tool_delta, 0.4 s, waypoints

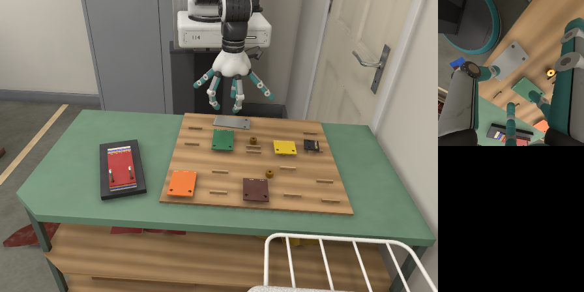R 46 443 861, 0 100 0, -28 0 -96, 73, tips 0 -45 146, 113 -36 129, 26 36 146, -27 36 147, -113 -37 129. Base. Camera 540, 2 57 82, 100 -3 0

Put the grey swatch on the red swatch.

R515474517501500487499t500500500i500500500m500500500r501500500l500500500 B500499500
